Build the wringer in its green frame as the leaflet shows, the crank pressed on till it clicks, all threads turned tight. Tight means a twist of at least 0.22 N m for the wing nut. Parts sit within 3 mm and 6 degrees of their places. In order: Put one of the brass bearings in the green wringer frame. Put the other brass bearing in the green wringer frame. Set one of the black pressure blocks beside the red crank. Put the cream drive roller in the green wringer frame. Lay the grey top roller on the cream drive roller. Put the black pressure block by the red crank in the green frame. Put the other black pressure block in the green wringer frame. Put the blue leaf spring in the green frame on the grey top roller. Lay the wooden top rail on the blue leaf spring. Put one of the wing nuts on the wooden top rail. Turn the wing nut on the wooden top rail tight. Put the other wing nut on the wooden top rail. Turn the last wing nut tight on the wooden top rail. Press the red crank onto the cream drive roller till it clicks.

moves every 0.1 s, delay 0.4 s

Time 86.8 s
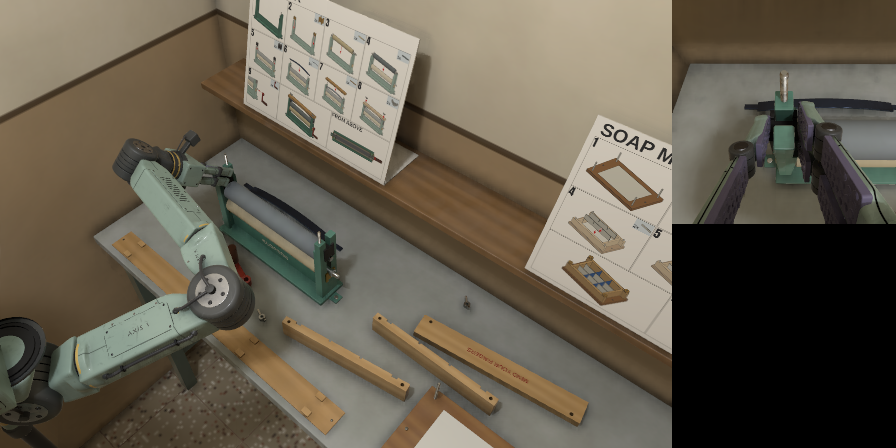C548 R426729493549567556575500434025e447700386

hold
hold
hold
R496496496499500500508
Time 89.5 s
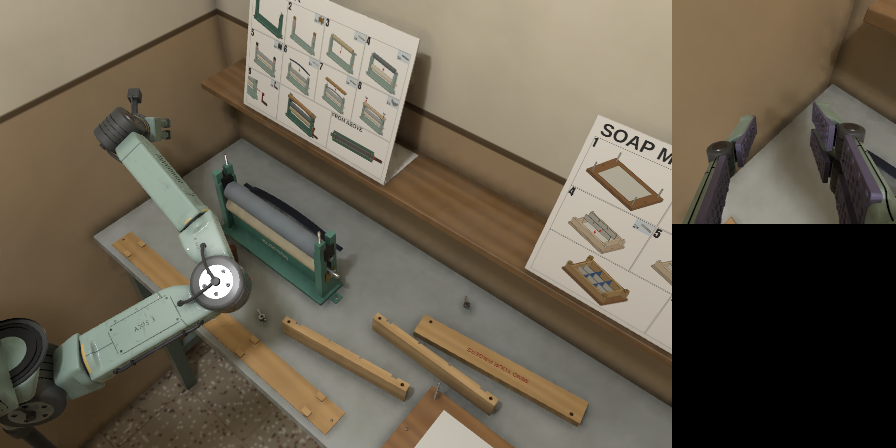C548 R390707508494562578600503506050e446704395

B517468500
B518466500
B520464500
B521462500
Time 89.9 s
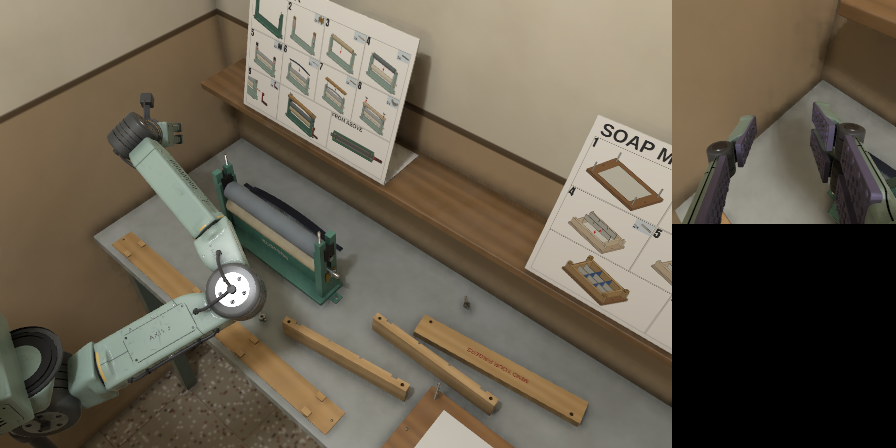C548 R398707504494562578600503506050e454704390

B522459500
B523458500
B524456500
B524455500
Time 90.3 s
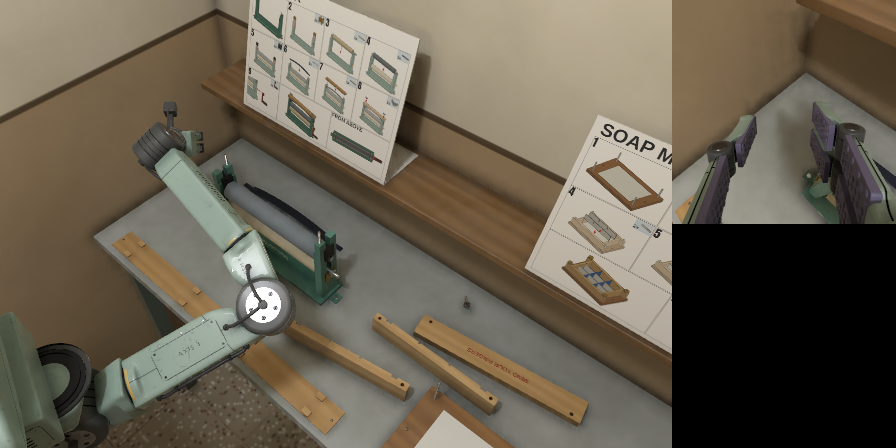C548 R412707496494562578600503506050e468704382

B524455500
B524455500
B524456500
B524457500
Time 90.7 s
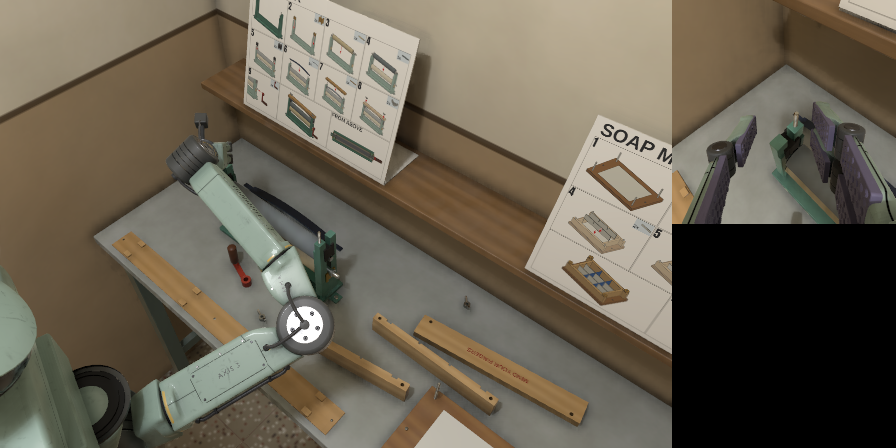C548 R430707486494562578600503506050e486704372

B523458500
B522459501
B521461501
B520463500
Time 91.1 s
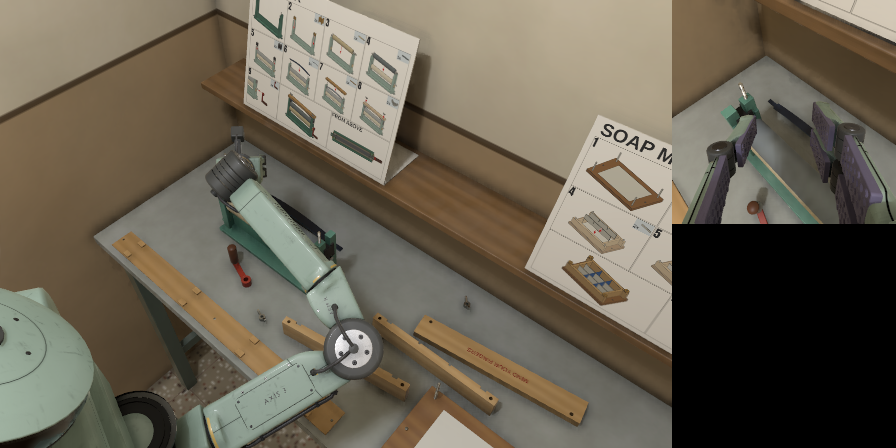C548 R450707475494562578600503506050e506704362

B518467500
B517469500
B515472500
B513475500
